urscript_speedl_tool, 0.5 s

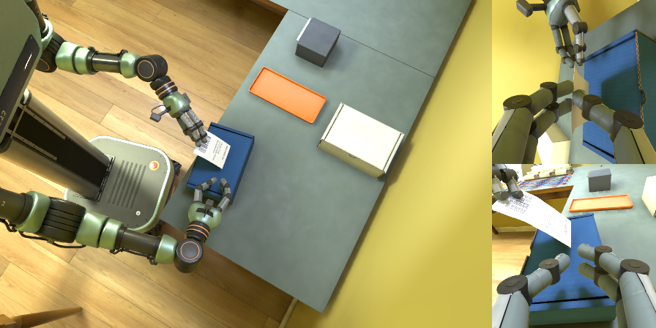R -88 1066 247, 27 39 88, 94 11 -33, 8, tips 0 -13 146, 12 12 147, -12 12 147. L -140 1014 362, 53 40 -75, -44 88 16, 0, tips 0 6 145, 12 -8 146, -12 -6 147. Base. Camera 1198, -1 96 28, 100 1 0

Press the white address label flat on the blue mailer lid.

speedl(in_tool([0.004, 0.001, 0.031, 0.00, 0.00, 0.00]), a=5) # right
rq_move(239) # right
set_thumb([0.000, 0.000, 0.000]) # right
set_index([0.000, 0.000, 0.000]) # right
set_middle([0.000, 0.000, 0.000]) # right
speedl(in_tool([-0.024, 0.080, 0.058, -0.06, 0.00, -0.05]), a=5) # left
rq_move(255) # left
set_thumb([0.000, 0.000, 0.000]) # left
set_index([0.000, 0.000, 0.000]) # left
set_middle([0.000, 0.000, 0.000]) # left
set_base([0.000, 0.000, 0.000])
